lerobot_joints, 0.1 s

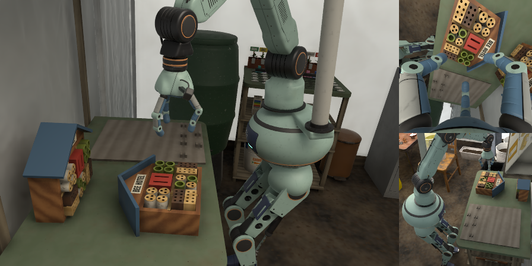R joints -43 27 89 -6 58 56, 389 360 247, 0 0 -100, 98 -18 0, 78, tips 0 -47 147, 41 23 146, -41 23 146. Torso joints 286. Base. Camera 407 1110 581, -11 -90 -43, -99 9 7
{"j1.pos": -42.7, "j2.pos": 27.1, "j3.pos": 89.4, "j4.pos": -5.7, "j5.pos": 58.4, "j6.pos": 55.9, "grip.pos": 55, "thumb_x.pos": 0.0, "thumb_y.pos": -47.0, "thumb_z.pos": 146.5, "index_x.pos": 40.5, "index_y.pos": 23.4, "index_z.pos": 146.4, "middle_x.pos": -40.5, "middle_y.pos": 23.3, "middle_z.pos": 146.4, "t1.pos": 285.9, "forward.pos": 0.0, "left.pos": 0.0, "turn_left.pos": 0.0}

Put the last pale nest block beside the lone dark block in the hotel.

{"done": true}
